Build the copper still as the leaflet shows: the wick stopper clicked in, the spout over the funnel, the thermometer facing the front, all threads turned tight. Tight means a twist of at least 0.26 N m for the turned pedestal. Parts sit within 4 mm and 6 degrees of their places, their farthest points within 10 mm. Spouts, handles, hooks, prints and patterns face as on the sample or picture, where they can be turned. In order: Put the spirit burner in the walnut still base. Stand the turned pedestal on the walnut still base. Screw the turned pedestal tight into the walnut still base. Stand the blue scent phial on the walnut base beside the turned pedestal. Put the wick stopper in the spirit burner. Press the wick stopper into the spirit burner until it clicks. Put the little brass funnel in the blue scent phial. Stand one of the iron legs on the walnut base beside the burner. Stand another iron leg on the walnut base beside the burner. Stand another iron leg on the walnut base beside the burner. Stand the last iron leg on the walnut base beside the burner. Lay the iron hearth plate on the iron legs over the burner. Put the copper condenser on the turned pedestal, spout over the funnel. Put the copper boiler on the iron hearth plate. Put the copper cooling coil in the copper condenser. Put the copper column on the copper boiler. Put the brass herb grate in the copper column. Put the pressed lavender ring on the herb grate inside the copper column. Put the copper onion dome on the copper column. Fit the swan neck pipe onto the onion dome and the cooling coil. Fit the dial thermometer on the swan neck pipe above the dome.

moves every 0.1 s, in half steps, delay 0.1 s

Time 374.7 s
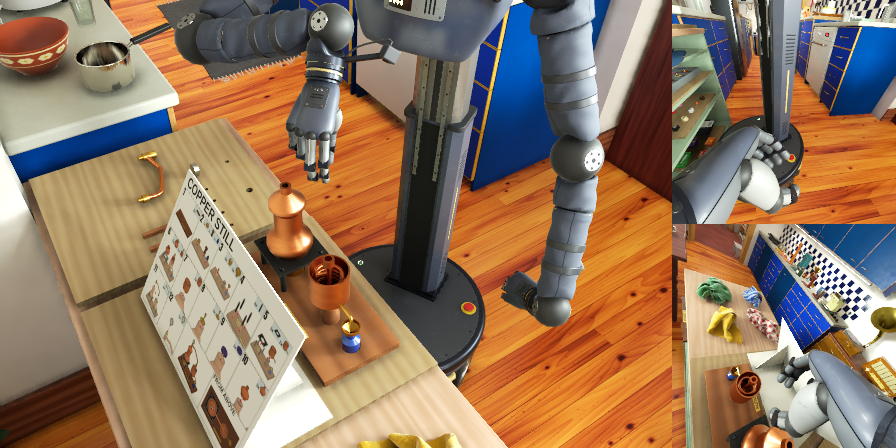C544 R496655446502600493473494404036t514522624i523572626m506572625r490540566l478539560e436632513 L618776478547579540566499424037t515479624i521428626m504427625r487427621l472425609e614672474

R481512523500502500500t501503500
R461524547500504500500t501511498i500494499m500495499r500500498l501500498
R443532565500508500500t500503500i500497500m500498500r499500500l501500500
R434536572502508499500t500510498i500494499m500495499r500500498l500500499
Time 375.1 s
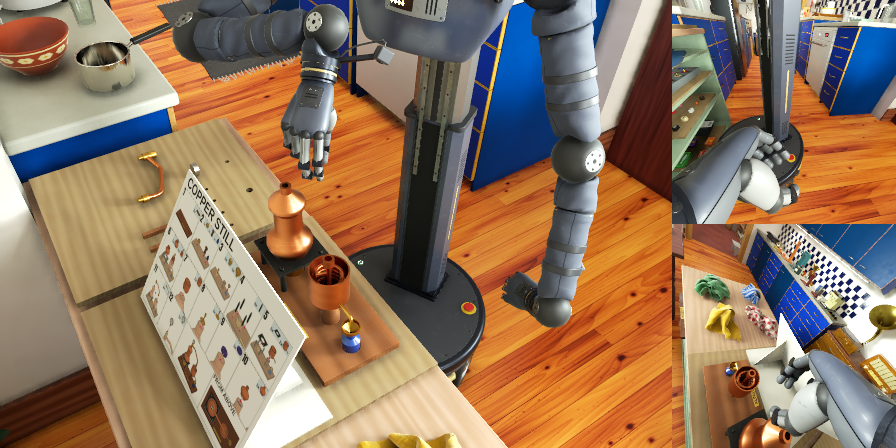C544 R492657450501600493472494404029t515526624i523569625m506570625r490540566l479539559e433634520 L618776477547579540565499424037t515479624i521428626m504427625r487427621l472425609e614672474

R430540574503508501500t499496501i500502500m500500501r500500501l500500501e453498605
R430542574503510501500e458490609
R431540572503510501500t500494501e464484615
R430540570503510501500m500501500e471476615
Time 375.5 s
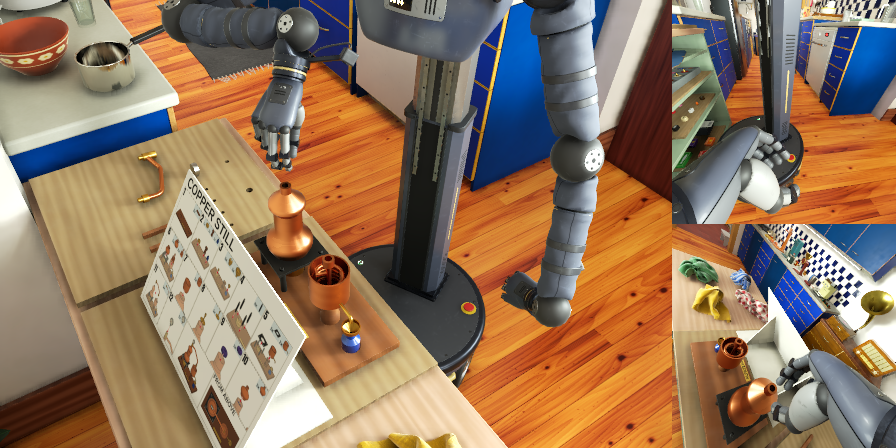C544 R477666466501600494465495406026t515527624i523568625m506568625r490540566l479539559e423634542 L618776477547579540565499424037t515479624i521428626m504427625r487427621l472425609e614672474

R427540569501510502500
R426542570502510499500
R427540569502510499500
R426540568503510501500
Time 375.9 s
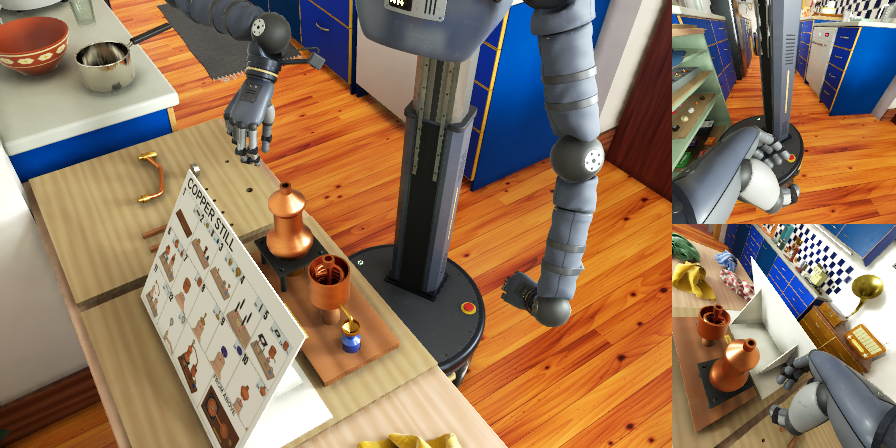C544 R461675482500600496458496409029t515525624i523569625m506569626r490540566l479539559e418627568 L618776478547579540565499424037t515479624i521428626m504427625r487427621l472425609e614672474

R426542568503510501500
R425542566500512500500
R425542566500512500500
R425542566503510501500
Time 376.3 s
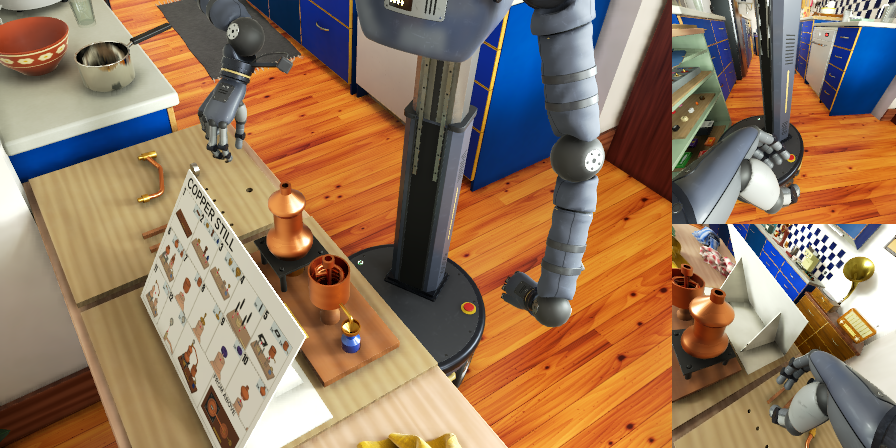C544 R445684497500600497451497413029t515525624i523569625m506569626r490540566l479539560e419614588 L618776478547579540565499424037t515479624i521428626m504427625r487427621l472425609e614672474

R424544564503510501500
R424544564502510499500
R424544564500510500500
R423544562501508502500
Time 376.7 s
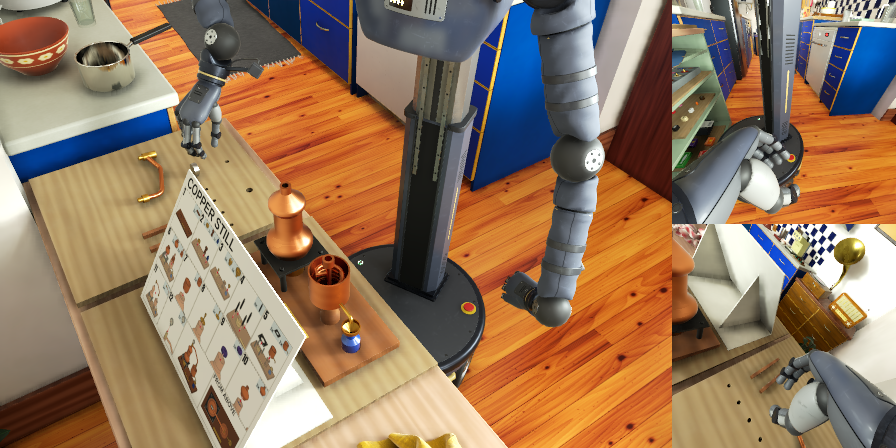C544 R429694511500600498445498417029t515525624i523569625m506569626r490540566l479539560e421603598 L618776478547579540565499424037t515479624i521428626m504427625r487427621l472425609e614672474

R423546562503508501500
R425546561502508499500
R425546561500508500500
R425548561500508500500
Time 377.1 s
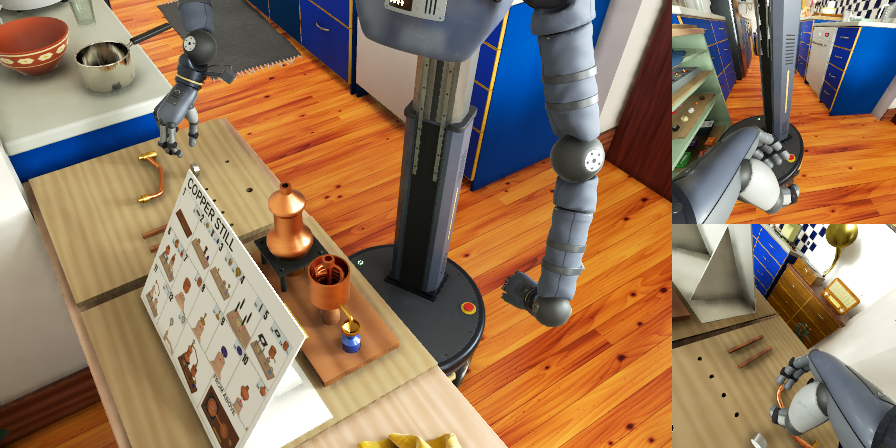C544 R412704525500600499440499420029t515525624i523569625m506569626r490540566l479539560e423598600 L618776478547579540565499424037t515479624i521428626m504427625r487427621l472425609e614672474

R426550559501508502500
R427548558501508502500
R434544554502506499500
R442540544500504500500
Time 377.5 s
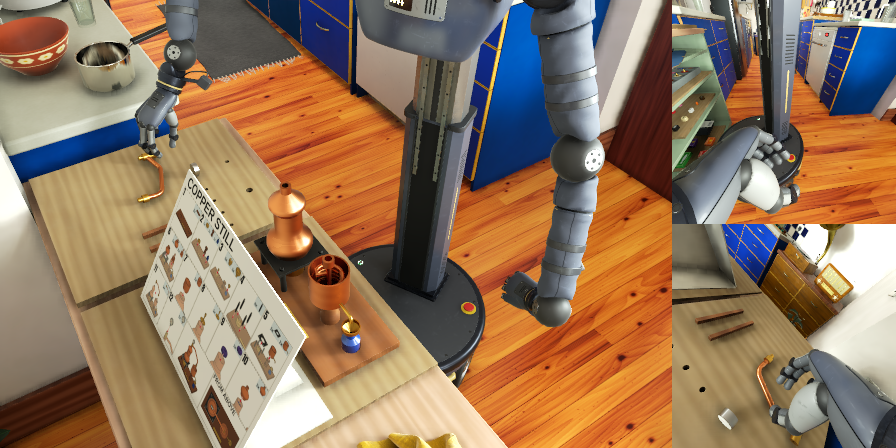C544 R395714538500600499435499424029t515525624i523569625m506569626r490540566l479539560e422600600 L618776478547579540565499424037t515479624i521428626m504427625r487427621l472425609e614672474

R453534535501504502500
R467528527
R481514516500502500500
R494504506
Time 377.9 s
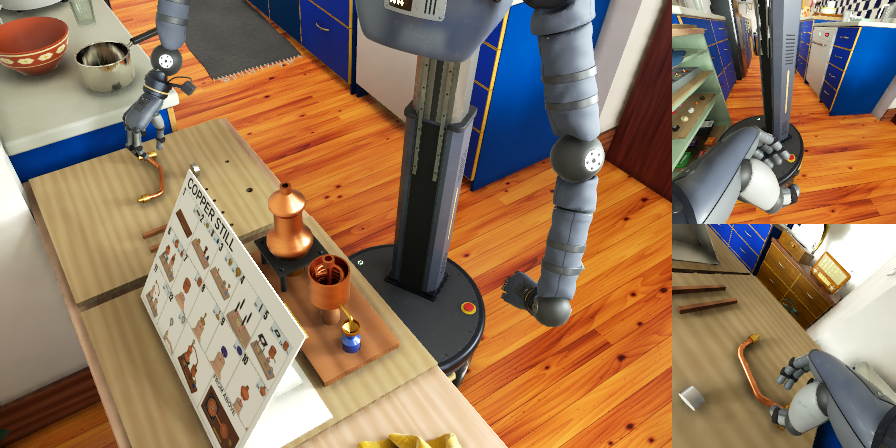C544 R385722546500600500433500426029t515525624i523569625m506569626r490540566l479539560e422605598 L618776478547579540565499424037t515479624i521428626m504427625r487427621l472425609e614672474

hold
hold
hold
hold
R502522499t500502500m500498500
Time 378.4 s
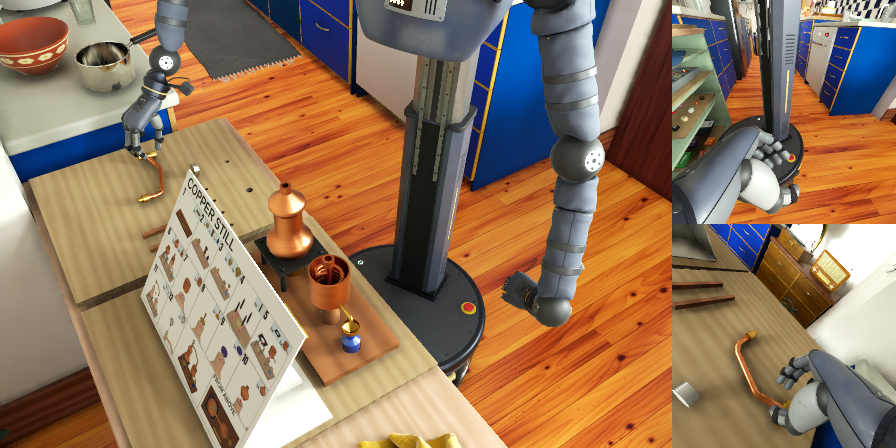C544 R384723547500600500433500426029t515525624i523569625m506569626r490540566l479539560e422606598 L618776478547579540565499424037t515479624i521428626m504427625r487427621l472425609e614672474

R504544500t501509498i500496499m500495498r500500499l500500499
R504548500t500503500i500499500m500498500r500501500l501500500
R500536500t500509498i500496499m500496498r500500498l500500499
R501520502t499498500i500501500m500500501r500500501l500500501e498516489
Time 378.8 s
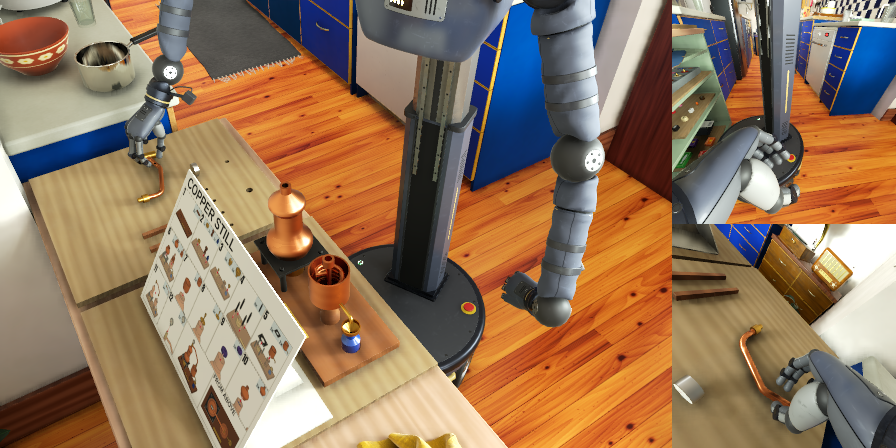C544 R385730547500600500433500426021t516530623i523567625m506566624r490540565l479539559e422612596 L618776477547579540565499424037t515479624i521428626m504427625r487427621l472425609e614672474

Rt500496501i500500501m500502501e498502492
Rr500500501 Le503500501
hold
R500500500
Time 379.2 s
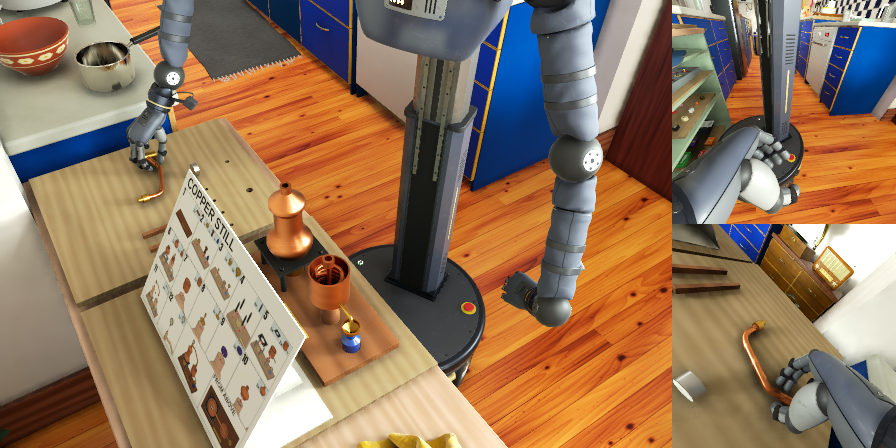C544 R385732547500600500433500426024t515528624i523567626m506567625r490540566l479539560e421614595 L618776477547579540566499424037t515479624i521428626m504427625r487427621l472425609e614672474

Rt500504500i500495500m500495500
Rt500506500i500494500
Ri500493500m500494500
Rt500504500i500493500m500494500
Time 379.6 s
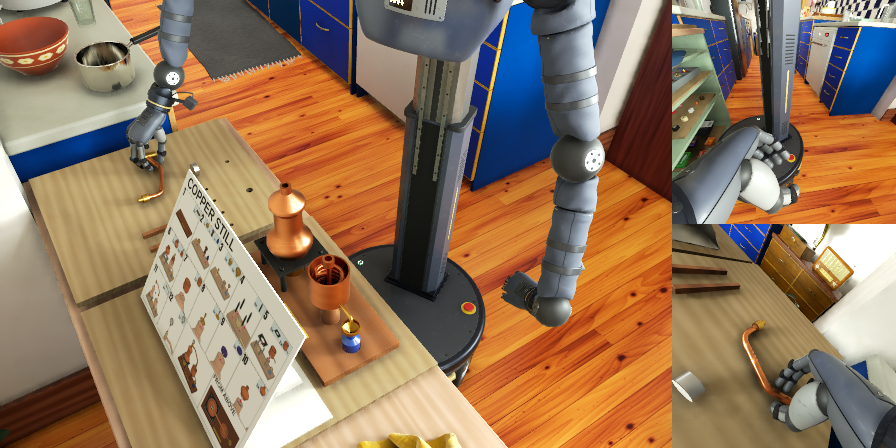C544 R385732547500600500433500426018t515530624i524564626m506564626r490540566l479539560e421614595 L618776478547579540565499424037t515479624i521428626m504427625r487427621l472425609e614672474

Rt500504500i500492499m500494500
Rt500504500i500492499m500494500
Rt500500499i500496499m500499499
Rt500509497i499495498m500496498r500500499l500500499
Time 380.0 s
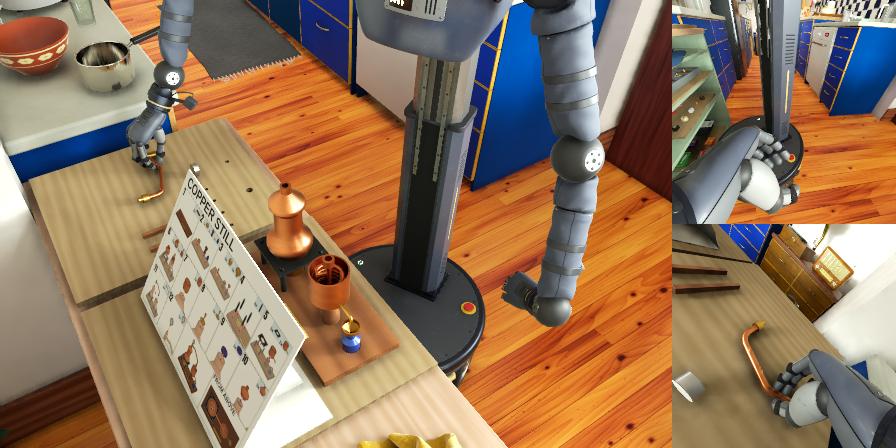C544 R385732547500600500433500426009t515534625i524557626m507558626r490540566l479539560e421614595 L618776478547579540565499424037t515479624i521428626m504427625r487427621l472425609e614672474

Rt501518494i498492497m499493496r500500497l501500497
Rt502524491i497489495m499490495
Rr500500497l501501497
Ri498488495m499489495r500500497l501500497
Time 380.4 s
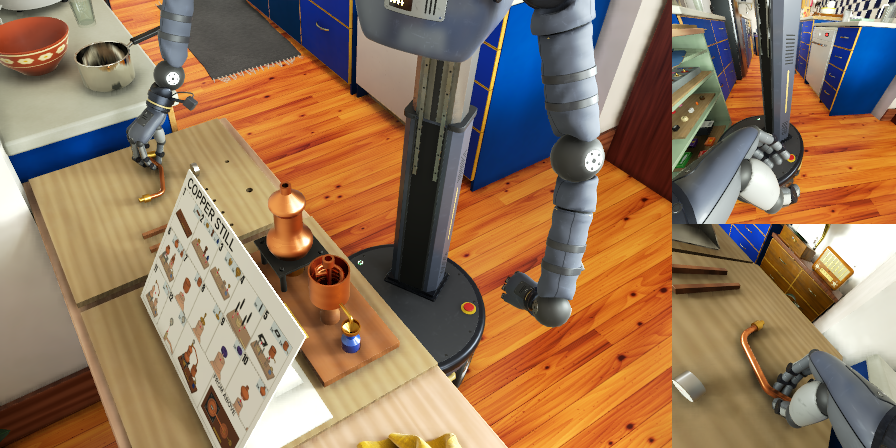C544 R385732547500600500433500426006t515535624i524557626m506557625r490540564l479539558e421614595 L618776477547579540565499424037t515479624i521428626m504427625r487427621l472425609e614672474

Rr500500497l500500498
Rr500500497l500500498
hold
R502496499t503522491r500501497l500501498
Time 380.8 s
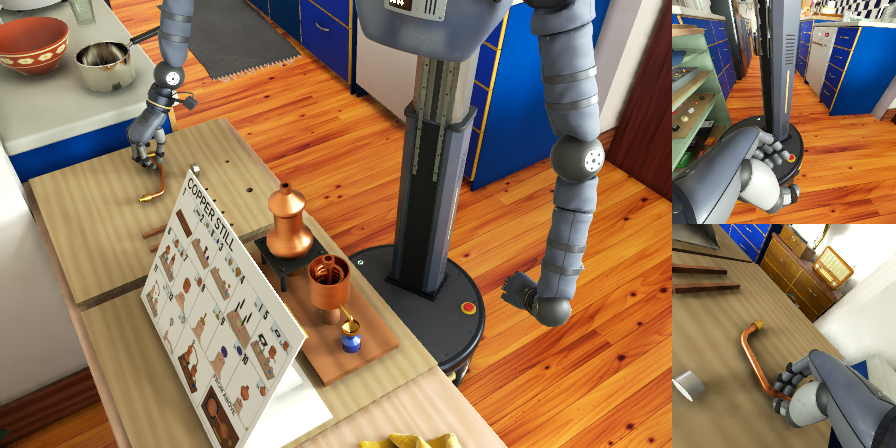C544 R385732547500600500433500426006t515535624i524556625m506557625r490540560l479540555e421614595 L618776478547579540565499424037t515479624i521428626m504427625r487427621l472425609e614672474

R502492499
R500488500
R500484500r499501498l500501498
R500480500
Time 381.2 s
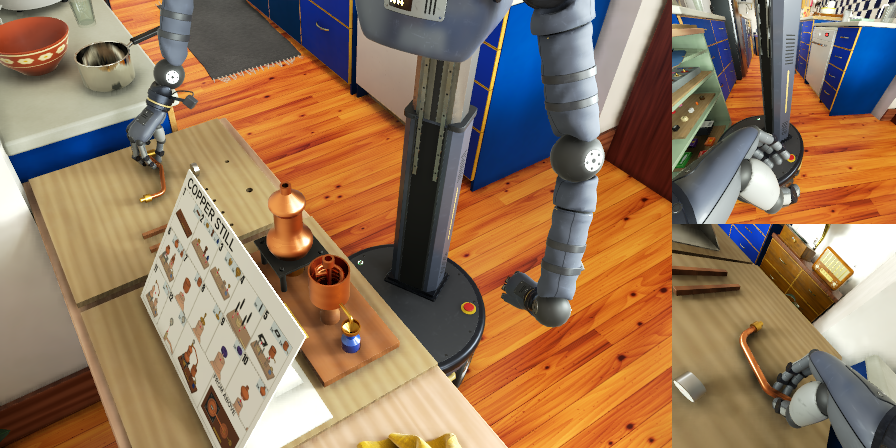C544 R385731547500600500433500426006t515536624i525556625m506557625r490541558l479541553e421612595 L618776478547579540565499424037t515479624i521428626m504427625r487427621l472425609e614672474

R500480500
R500486500i497487495r500502499
R499494498498500501500
hold
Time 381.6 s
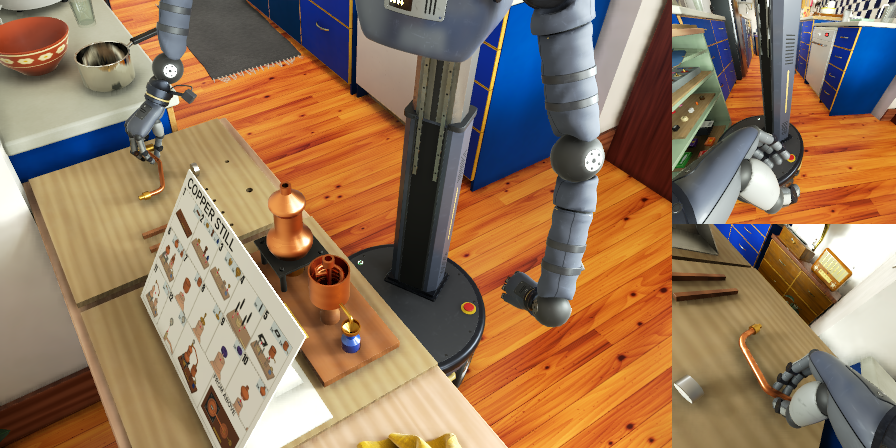C544 R385727547500600500433500426006t515536624i525557626m506557625r490542556l478541551e421609596 L618776478547579540565499424037t515479624i521428626m504427625r487427621l472425609e614672474

hold
hold
hold
R502498499
hold
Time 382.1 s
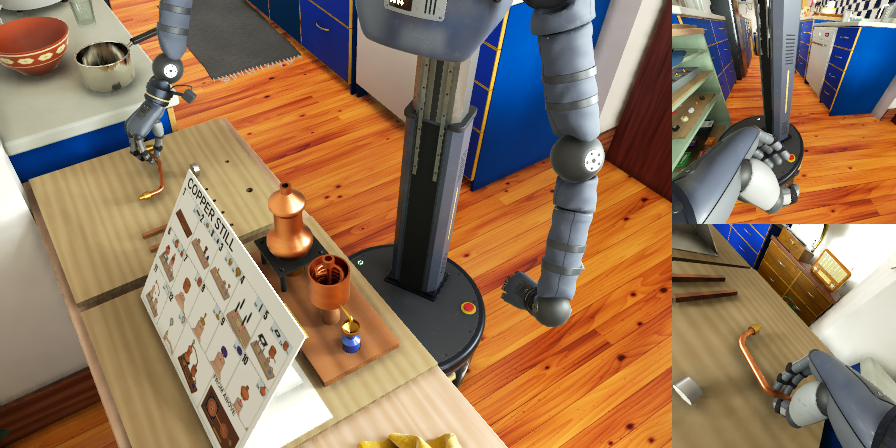C544 R385727547500600500433500426006t515536624i525557626m506557625r490543556l478541551e421610596 L618776478547579540565499424037t515479624i521428626m504427625r487427621l472425609e614672474

hold
R502480496502500499500
R504464491502500496500
R506466487504500495500
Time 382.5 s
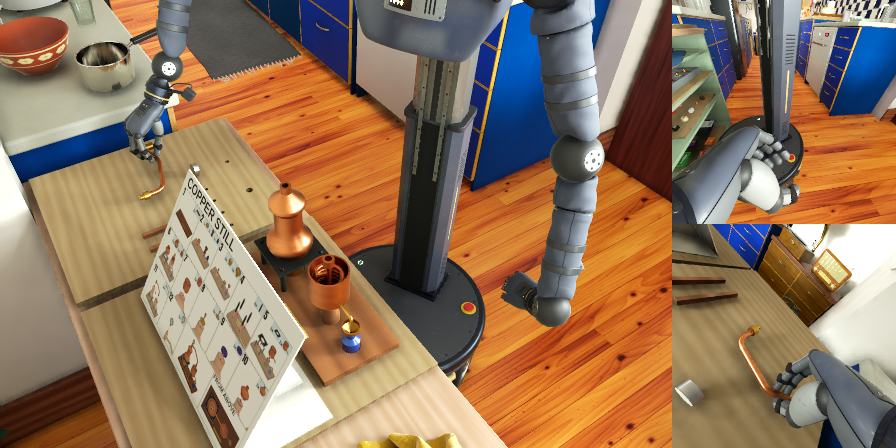C544 R385725546500600501433501426006t515536624i525557626m506557625r490543556l478541551e421608597 L618776478547579540565499424037t515479624i521428626m504427625r487427621l472425609e614672474

R511476484506502494500
R511478479505502492500
R511480479505500492500
R512480481505500492500
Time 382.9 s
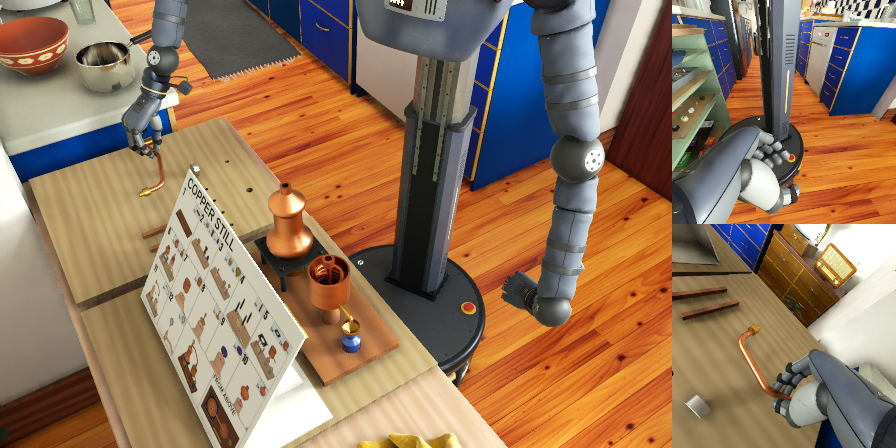C544 R387719542505600504432506427006t515536624i525557626m506557625r490543556l478541551e422604598 L618776478547579540565499424037t515479624i521428626m504427625r487427621l472425609e614672474

R514478480505502492500
R517474474507502491500
R524468467509502488500
R529466464511502487500t504522491i496486494
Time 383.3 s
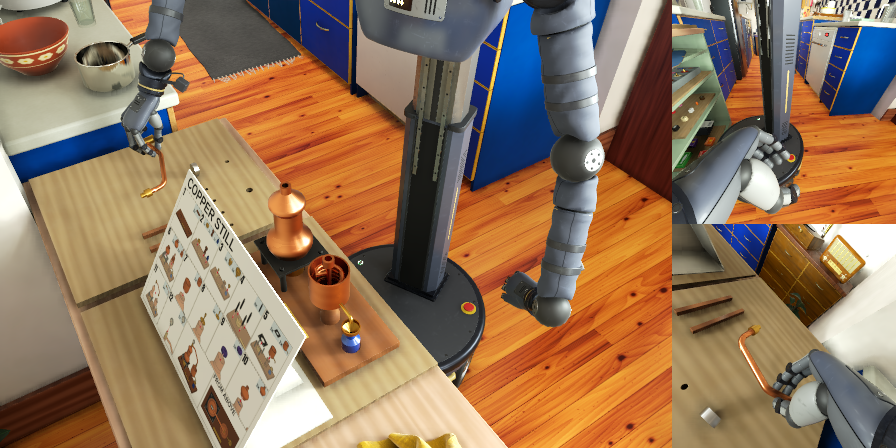C544 R391714537511599509432514428006t515536624i525557626m506557625r490543556l478541551e422602598 L618776478547579540565499424037t515479624i521428626m504427625r487427621l472425609e614672474

R533460457513502483500
R541450447516502476500
R550438440519504473500
R553434438520504472500
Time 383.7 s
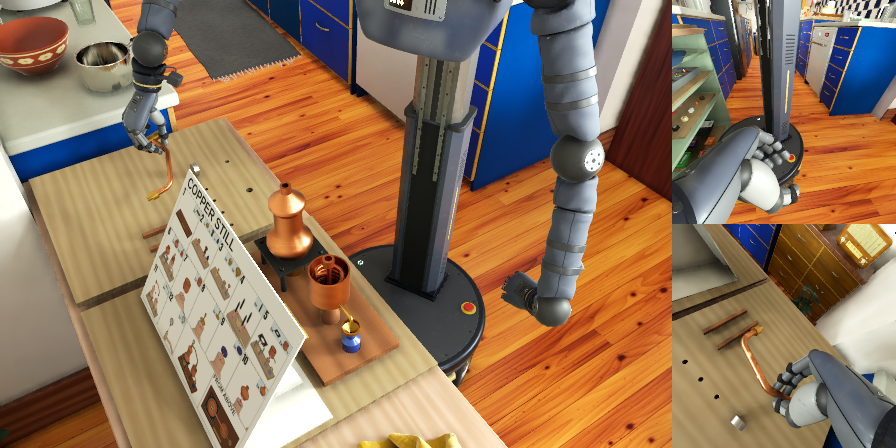C544 R399704528526595519434531432006t516536624i524557626m506557625r490543556l478541551e421602597 L618776478547579540565499424037t515479624i521428626m504427625r487427621l472425609e614672474

R556434438521504469500
R556434438521504469500e481518453
R556436441519506470500e480514444
R554436442519506470500
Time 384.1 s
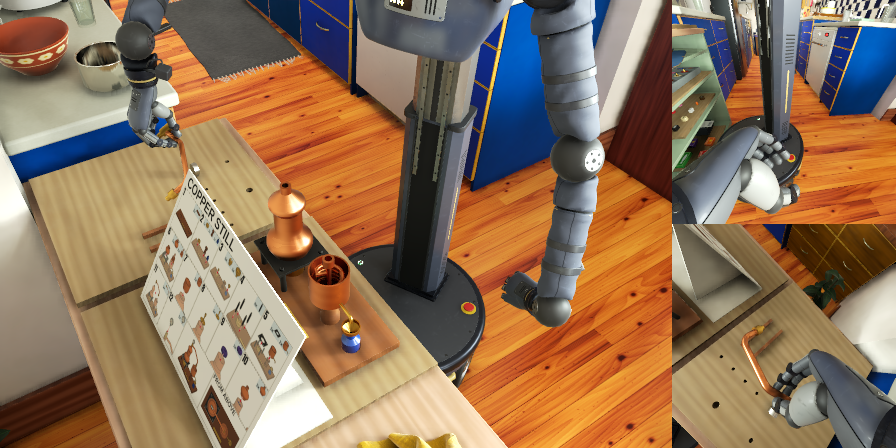C544 R412689515546583531442555440006t516536624i524557626m506557625r490543556l478541551e418606590 L618776478547579540565499424037t515479624i521428626m504427625r487427621l472425609e614672474

R557440443519506470500
R558440442519504470500
R561442442519504470500t502521492
R563444441516504469500
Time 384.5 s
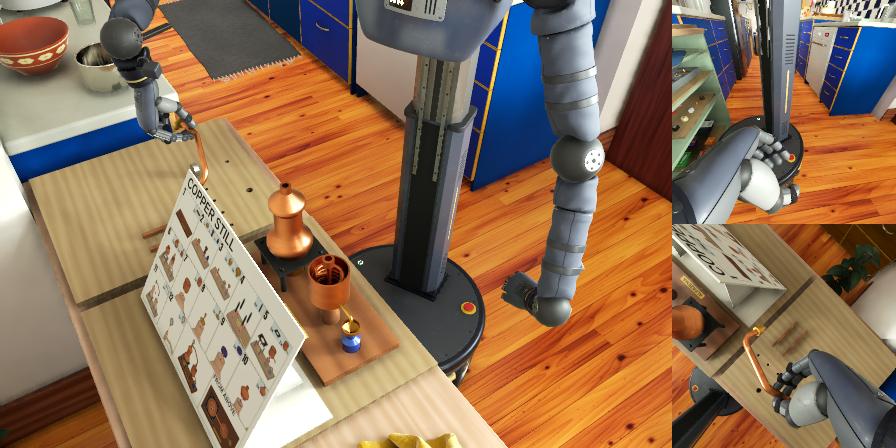C544 R426676503565565540454575452006t516536624i524557626m506556625r490543556l478541551e415609576 L618776478547579540565499424037t515479624i521428626m504427625r487427621l472425609e614672474

R563446441515504470500
R564450440516504472500e498504427
R568454438517504474500e501500425
R571460436515504475500e506506424
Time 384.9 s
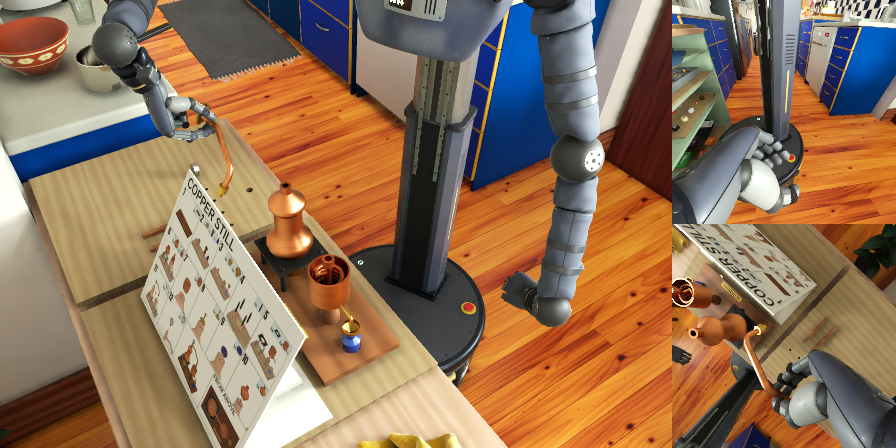C544 R440663490578544544471588463006t516536624i524557626m506556625r490543556l478541551e413611560 L618776478547579540565499424037t515479624i521428626m504427625r487427621l472425609e614672474

R573466435512504474500e511512428
R573472435511504475500e516516425
R573480431510504478500e521518422
R574492430510504478500e527522421
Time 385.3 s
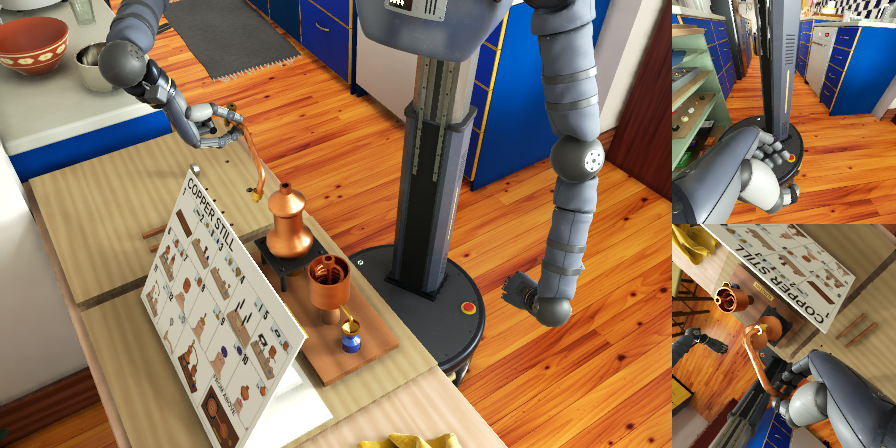C544 R456656475586525546487595473006t516536624i524557626m506556625r490543556l478541551e416613543 L618776477547579540566499424037t515479624i521428626m504427625r487427621l472425609e614672474

R573502428510504478500
R572514429509504480500
R563524434507502484500
R552530443506502487500
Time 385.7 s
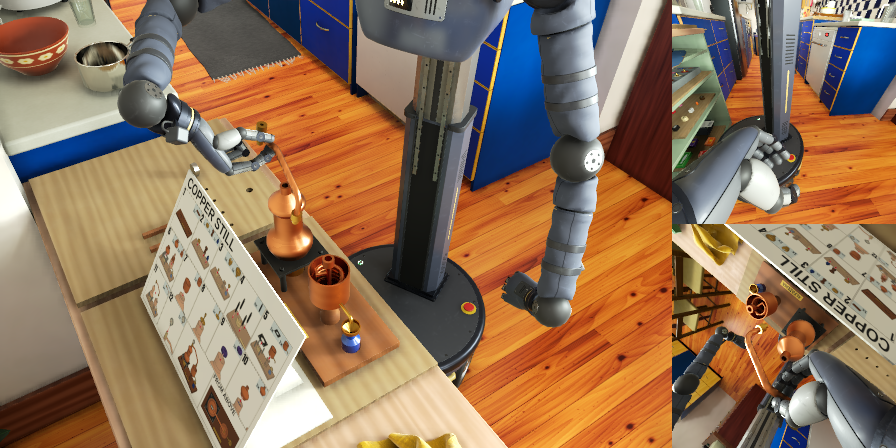C544 R472657460589507545502598480006t516536624i524557626m506556625r490543556l478541551e423619526 L618776477547579540565499424037t515479624i521428626m504427625r487427621l472425609e614672474

R542534454505502490500t501521492m500490495
R531532465502502492500
R521524476501502495500
R510512489
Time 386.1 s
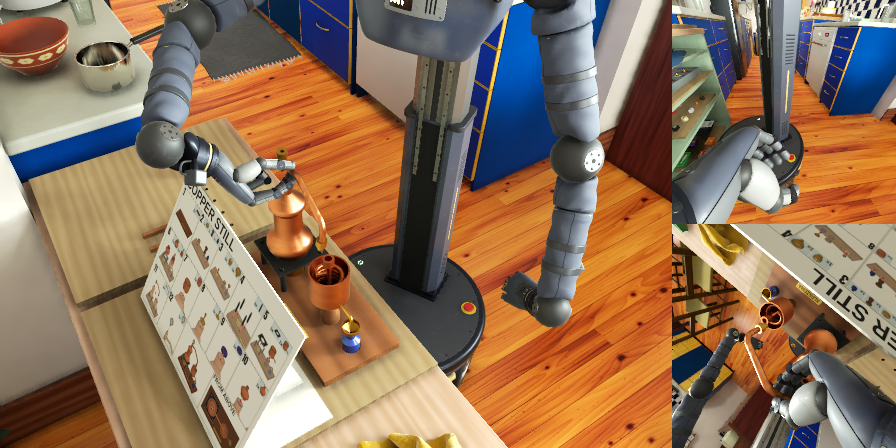C544 R481663450590499544509598484006t516536624i524557626m506556625r490543556l478541551e433625514 L618776477547579540565499424037t515479624i521428626m504427625r487427621l472425609e614672474

hold
R498498501
hold
hold
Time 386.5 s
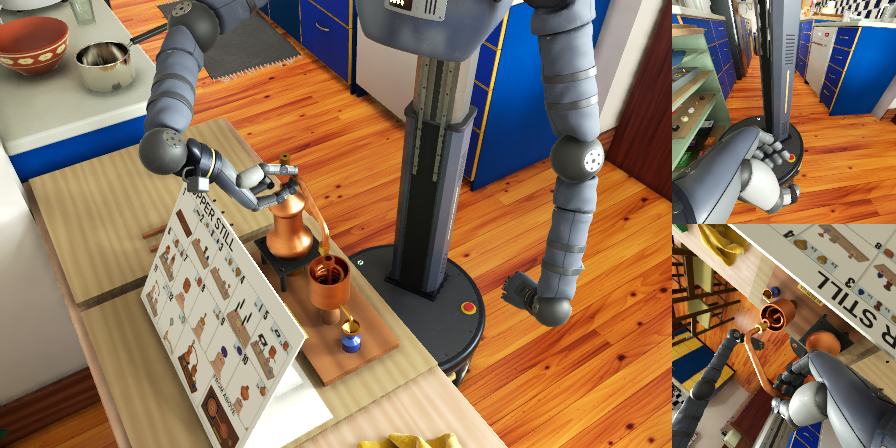C544 R481664449590499544509598484006t516536624i524557626m506556625r490543556l478541551e434626512 L618776478547579540565499424037t515479624i521428626m504427625r487427621l472425609e614672474

R500506500495500496500
R501514502491498493500
R502516503489498493500
R504514502491498493500
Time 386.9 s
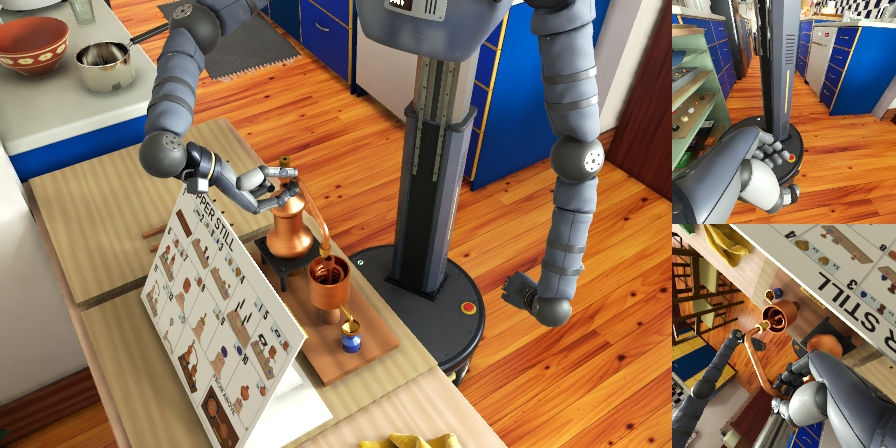C544 R481666449589498545512597480006t516536624i524557626m506556625r490543556l478541551e435627512 L618776477547579540565499424037t515479624i521428626m504427625r487427621l472425609e614672474

R501510502495498496500t500522491m500491495
hold
hold
hold
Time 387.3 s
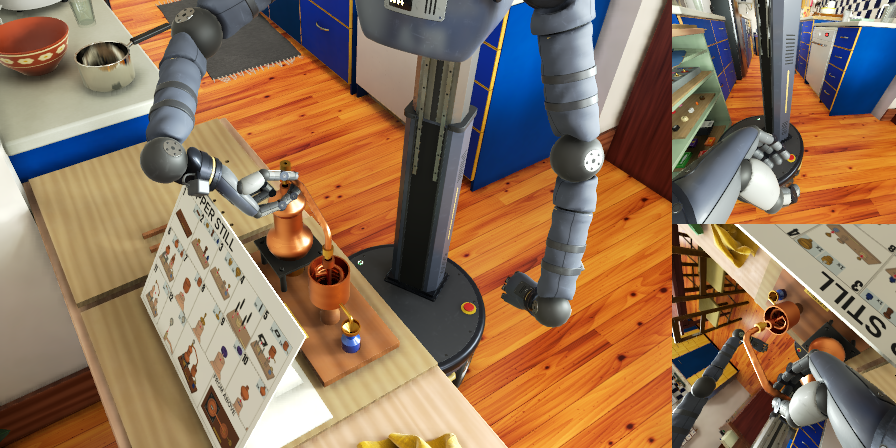C544 R482668450589497546515596477006t516536624i524557626m508556625r490543556l478541551e435629513 L618776477547579540565499424037t515479624i521428626m504427625r487427621l472425609e614672474

R502498503503500501500
R502500503504500500500
R501506502504500500500
R501512502
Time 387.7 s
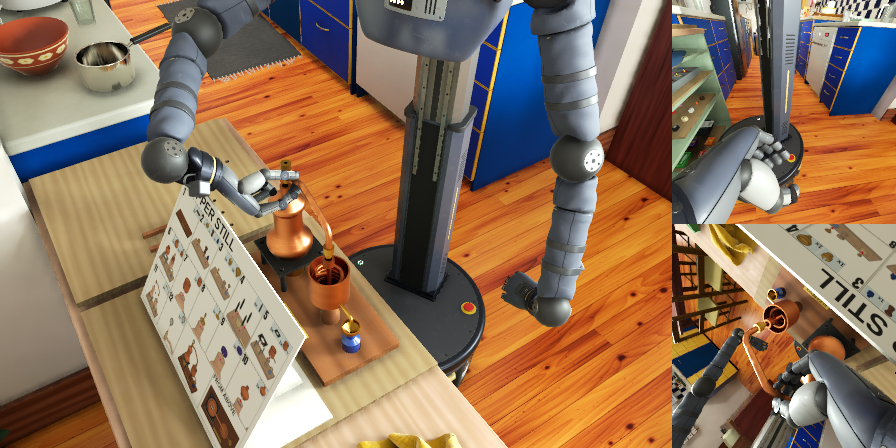C544 R482668450589496546515597479006t516536624i524557626m508556625r490543556l478541551e435629513 L618776478547579540565499424037t515479624i521428626m504427625r487427621l472425609e614672474

R499512503499500498500
R498510501495500496500
R498506501
hold
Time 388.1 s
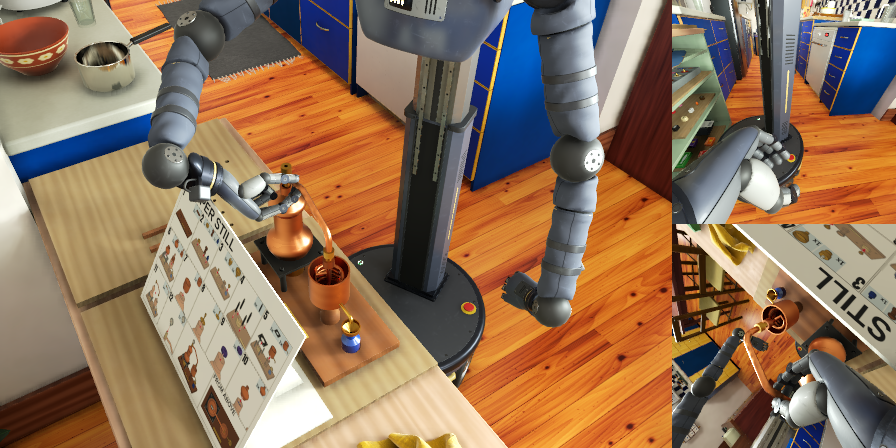C544 R482670450589495546517596478006t516535624i524557625m508556625r490543556l478541551e436631512 L618776478547579540565499424037t515479624i521428626m504427625r487427621l472425609e614672474

Rm498492497
hold
hold
R498500501e496492500
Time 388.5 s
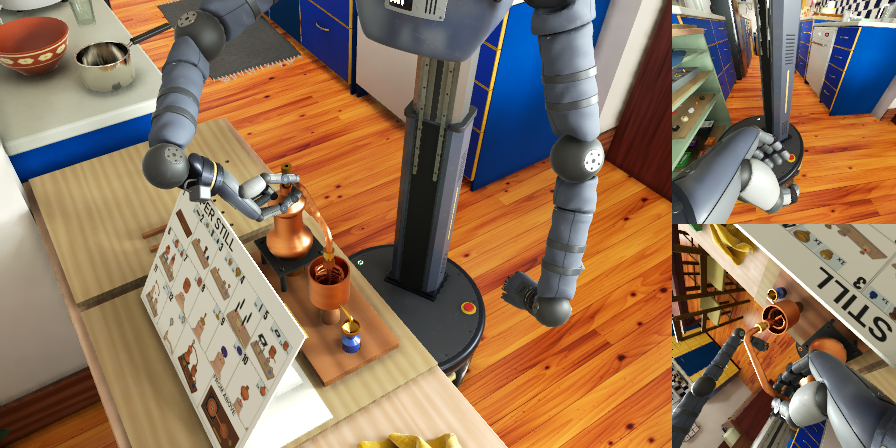C544 R482670450589495546517596478006t516535624i524556625m506556625r490543556l478541551e436631512 L618776478547579540565499424037t515479624i521428626m504427625r487427621l472425609e614672474

R498498501
R497498499498498501500m500491495
hold
R499500498500498500500
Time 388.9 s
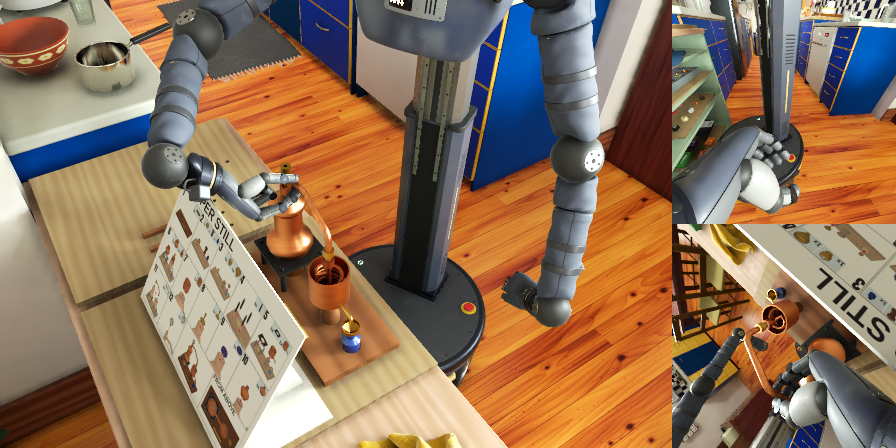C544 R481670450588496547516596478006t516535624i524557625m507556625r490543556l478541551e436630512 L618776477547579540565499424037t515479624i521428626m504427625r487427621l472425609e614672474

hold
R500502500m498492496
R500504500
hold
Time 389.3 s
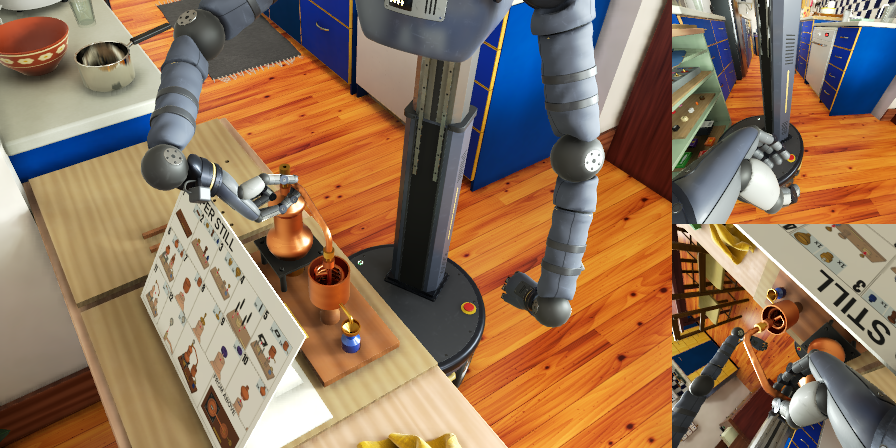C544 R481670450588495547517596478006t515535624i524556625m506556625r490543556l478541551e436630511 L618776477547579540565499424037t515479624i521428626m504427625r487427621l472425609e614672474

hold
Ri497486495m500491495
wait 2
R502504499
R502508499
R502510499501500502500
